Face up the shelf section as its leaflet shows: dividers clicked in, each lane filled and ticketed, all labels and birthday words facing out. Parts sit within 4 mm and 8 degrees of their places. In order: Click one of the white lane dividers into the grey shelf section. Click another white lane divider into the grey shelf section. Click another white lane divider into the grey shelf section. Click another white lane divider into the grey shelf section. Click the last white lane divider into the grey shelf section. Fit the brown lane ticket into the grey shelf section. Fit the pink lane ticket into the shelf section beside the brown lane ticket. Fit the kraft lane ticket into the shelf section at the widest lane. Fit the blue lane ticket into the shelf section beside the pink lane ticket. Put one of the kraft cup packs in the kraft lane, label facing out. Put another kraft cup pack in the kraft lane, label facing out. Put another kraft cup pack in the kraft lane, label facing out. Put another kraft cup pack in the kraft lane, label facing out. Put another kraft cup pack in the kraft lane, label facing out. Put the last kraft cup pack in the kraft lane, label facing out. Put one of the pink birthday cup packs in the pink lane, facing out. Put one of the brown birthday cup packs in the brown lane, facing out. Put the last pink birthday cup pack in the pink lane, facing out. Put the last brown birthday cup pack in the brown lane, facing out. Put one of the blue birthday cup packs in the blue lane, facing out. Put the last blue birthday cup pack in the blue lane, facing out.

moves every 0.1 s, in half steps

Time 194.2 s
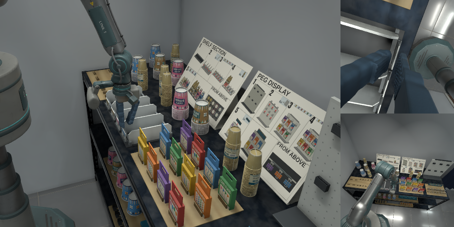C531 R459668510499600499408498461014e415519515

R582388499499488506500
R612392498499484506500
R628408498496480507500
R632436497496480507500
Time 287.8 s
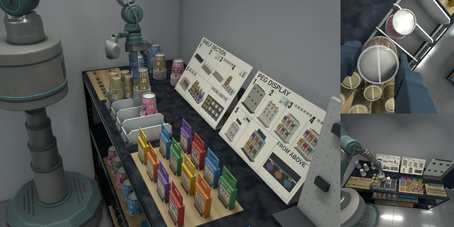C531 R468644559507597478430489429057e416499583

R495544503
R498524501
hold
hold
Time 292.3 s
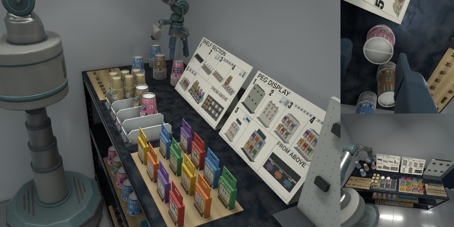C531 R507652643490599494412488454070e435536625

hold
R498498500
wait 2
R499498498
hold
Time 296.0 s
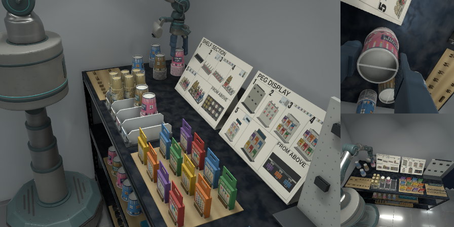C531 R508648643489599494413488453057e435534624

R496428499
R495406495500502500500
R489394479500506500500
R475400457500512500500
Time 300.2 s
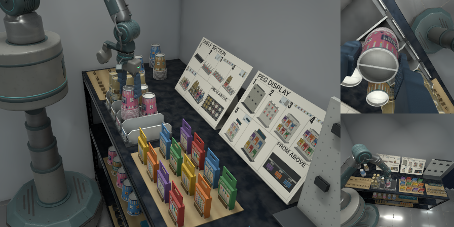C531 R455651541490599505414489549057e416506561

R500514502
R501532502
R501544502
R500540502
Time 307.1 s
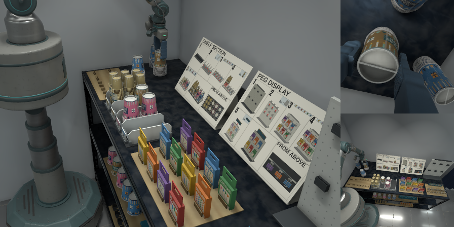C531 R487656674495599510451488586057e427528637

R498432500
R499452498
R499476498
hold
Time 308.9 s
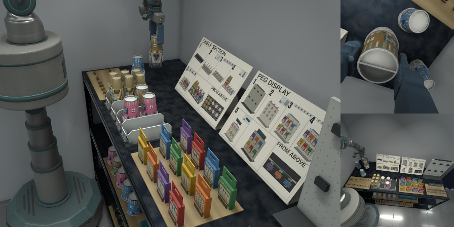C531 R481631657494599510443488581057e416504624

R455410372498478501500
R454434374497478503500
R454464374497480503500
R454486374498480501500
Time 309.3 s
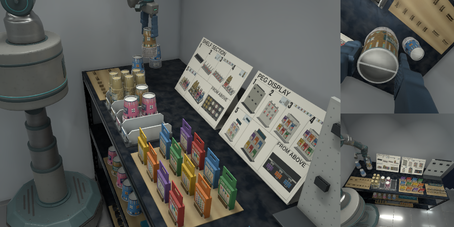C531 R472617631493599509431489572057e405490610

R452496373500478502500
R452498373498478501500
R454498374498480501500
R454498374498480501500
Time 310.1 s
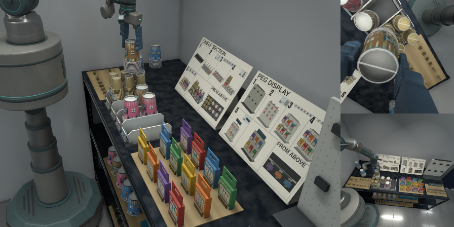C531 R454617580491599507413488548057e395483587

R459510389498482501500
R465524407498484501500
R476548439
R485564468496494499500
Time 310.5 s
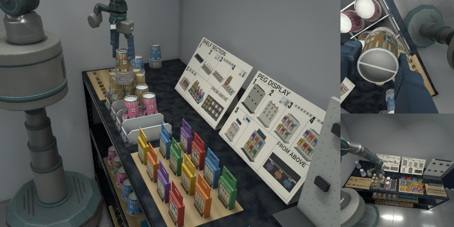C531 R447622561490599506409488539057e396484578

R493560488
R497542497
R496518499
R496504501500500500500
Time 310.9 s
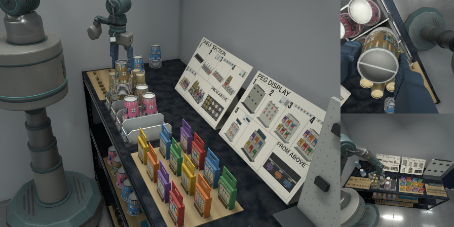C531 R446632560490599504408489538057e402489576

hold
R498498501
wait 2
R498498501
R497498503
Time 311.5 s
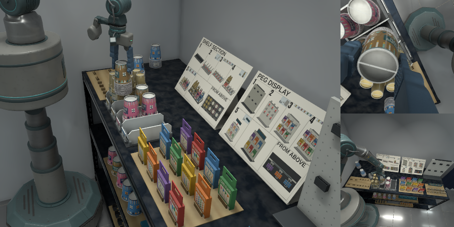C531 R446632560490599505408489538057e402489576

hold
hold
hold
R500504502
R500514502
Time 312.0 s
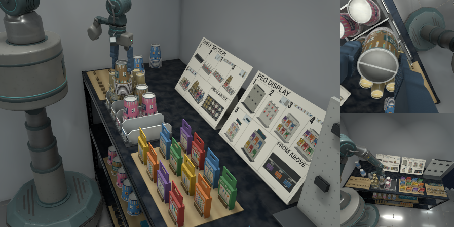C531 R446632560490599505408489538057e402489576

R499530504
R498544501
R498556501
R498562501
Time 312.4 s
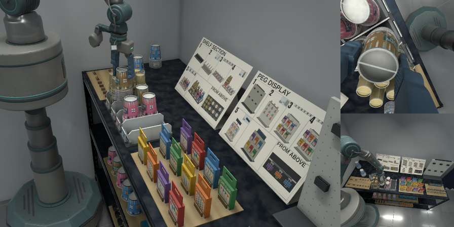C531 R446641560489599505408488538057e408494574

R498556501
R496542501
R496522501499500498500
hold
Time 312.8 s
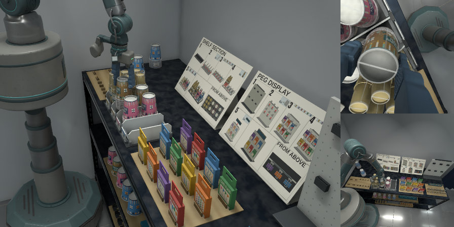C531 R446651560490599504408489538057e414500572

hold
hold
R502514500
R504532501
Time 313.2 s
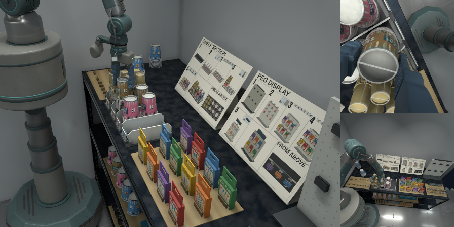C531 R447652560490599504408489538057e415501572

R503542503500502500500
R500540502
R498532501
R498524501
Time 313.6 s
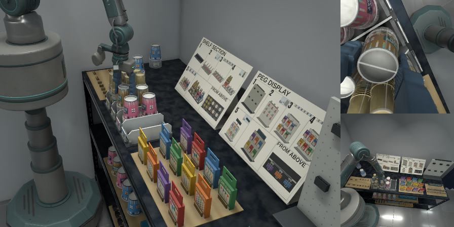C531 R447660560490599504409489539057e420507570

R498516501
R498510501
hold
hold
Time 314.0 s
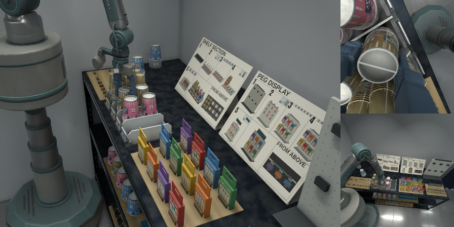C531 R447663560490599504409489539057e422510570

hold
R498498501500500500507
hold
hold
hold
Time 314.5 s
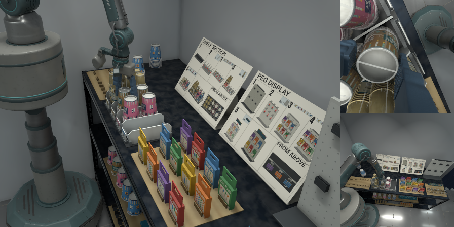C531 R447663560490599504409489539064e422510570

R496490501
R496476501
R496450501
R498422501
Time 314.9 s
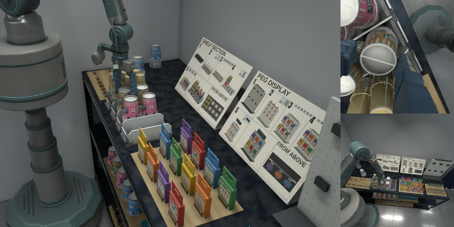C531 R447657560490599504409489539064e419506570

R498410508500496500500
R498418518500492500500
R500442543500484500506
R503470573500474502500
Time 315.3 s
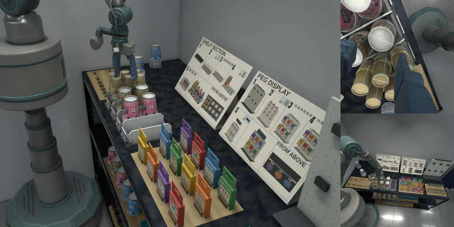C531 R447642566490599503406490531065e410495576

R504490602500464502500
R506496619500456500500
R507496625502452500500
R505498627502452500500
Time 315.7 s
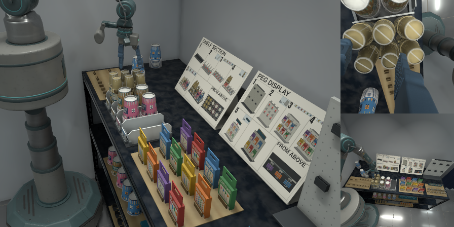C531 R450642590489599499401489501070e411494591

R506500627502452500500
R506498627502452500500
R508498628502452500500
R508498629502452499500
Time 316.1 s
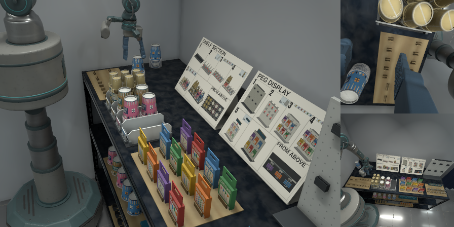C531 R452642616489599495406488468070e412495608

R508500629502452499500
R506502627502452500500
R507514623502454500500
R507534615502458500500
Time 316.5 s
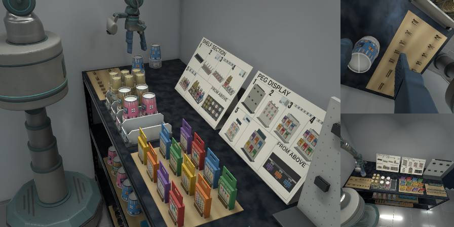C531 R453644641491599492422488439070e411499624

R507546592502466500500
R504542561502476500500
R503526532504486499500
R500510510
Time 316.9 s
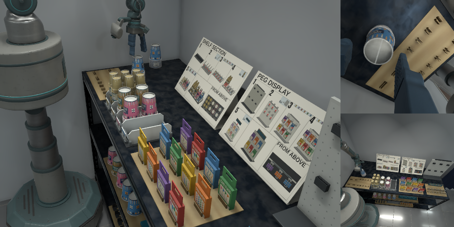C531 R455652653492599491432488427070e414507634

hold
hold
R500498500500500500500
hold
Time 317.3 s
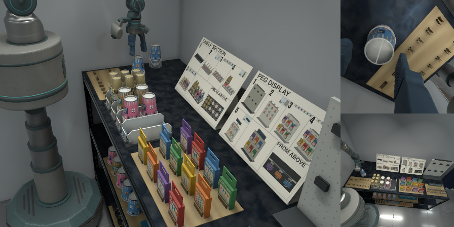C531 R455652653492599492432489427070e414507634

R498498500
hold
R499498498
R499498494
hold
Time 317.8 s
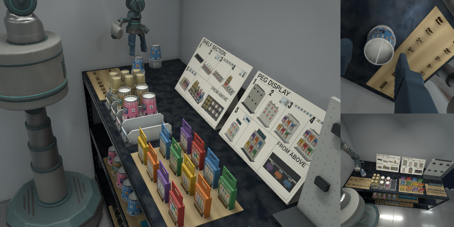C531 R455652653492599492432489427070e414507634

hold
hold
R496506499500498500500
R498518500500496500500
R499536498500496500500
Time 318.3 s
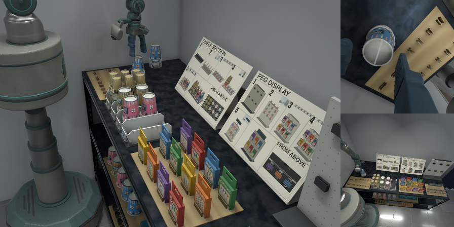C531 R454654653492599492433489426070e415508635

R500546498
R499544498
R498532500
R500518502
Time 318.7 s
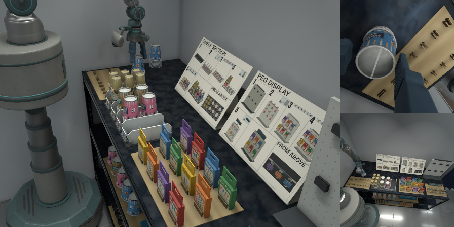C531 R455662653492599491434488426070e419514637

R500508502
R500502502
hold
hold
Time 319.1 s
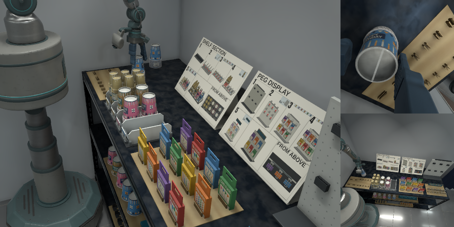C531 R455664653492599491434489426070e419516638

R500498498500500500486
hold
R499498498
hold
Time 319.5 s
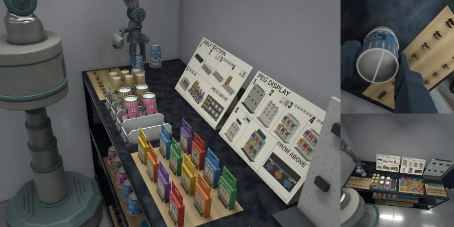C531 R455664653492599491434488426058e419516638

hold
hold
R498494500
R498484500
R499468498
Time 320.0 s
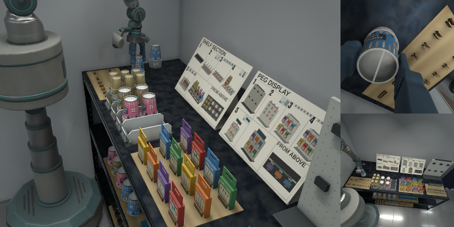C531 R455663653492599491434488426058e419515637

R499446498
R499430498
R498434500
R498452500
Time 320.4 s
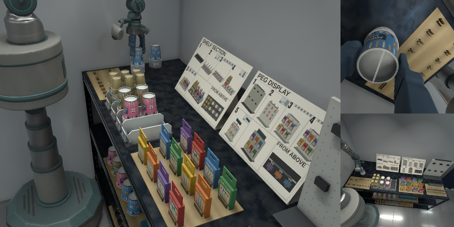C531 R455651653493599492434489426057e414507634

R499476498
R500490498
hold
hold
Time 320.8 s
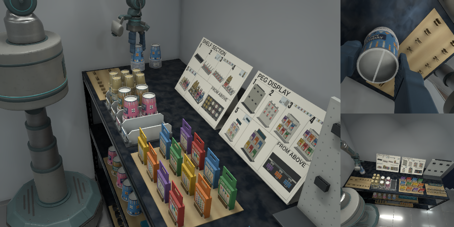C531 R455648653492599491434488426057e412505634

R501482486500510500500
R506462466500522500500
R518430434500542498500
R524408407500558500500
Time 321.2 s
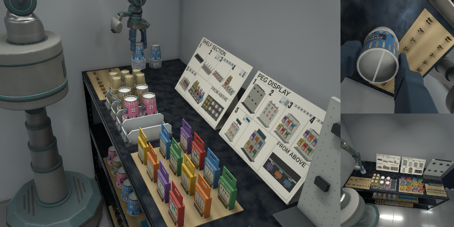C531 R457642647491599493423489437057e411500628

R531396388500572500500
R533402378500580500500
R534424375500584500500
R535452373498584500500
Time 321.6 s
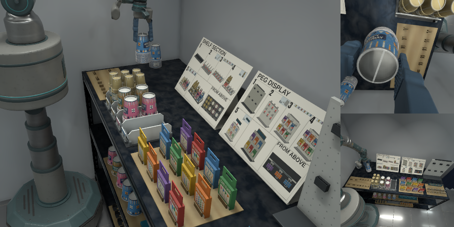C531 R463623623489599499402489485057e405490610

R536478375498584501500
R538492375498584501500
R536498375498582500500
R536498375499582498500
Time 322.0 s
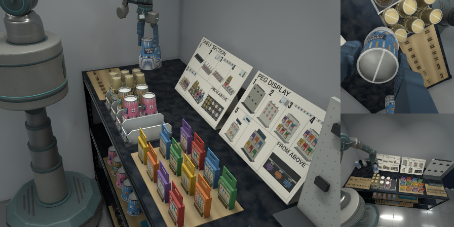C531 R471620597489599505410488543057e408491595

R534498376499582498500
R536498375498584500500
R538498375498584500500
R536500377498582500500
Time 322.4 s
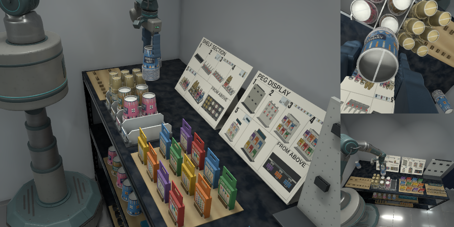C531 R479620572493599511450488586057e411495581

R536498377498582500500
R536498377498582500500
R537506379497580497500
R533518387497574497500
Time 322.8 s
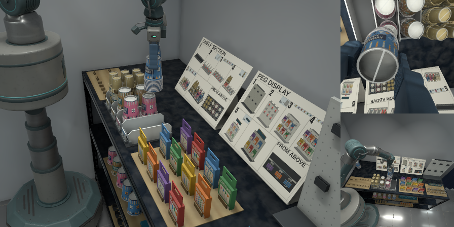C531 R486621546500599512506488599057e414501568

R525542411499560498500
R517568438498542500500
R507588469498522500500
R502590490
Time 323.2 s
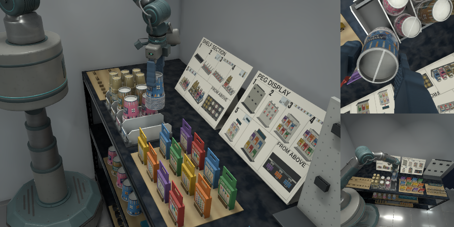C531 R491633531503599512538488592057e420512559

R498570501
R497544503
R498518501499500498500
hold
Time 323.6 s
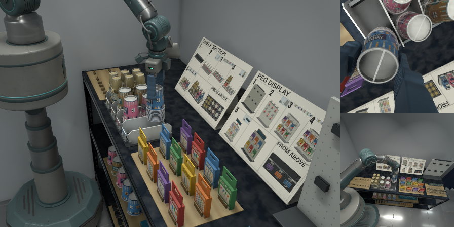C531 R491644531504599511538488592057e423518558

hold
hold
hold
R497496503
R497496505
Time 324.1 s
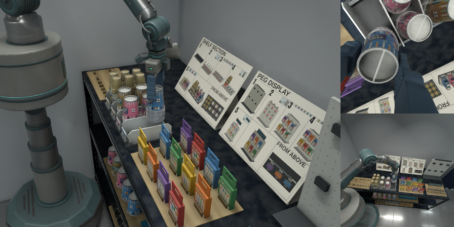C531 R491644531504599511538488592057e423518558

R497496505
hold
hold
R499506504
R501514506
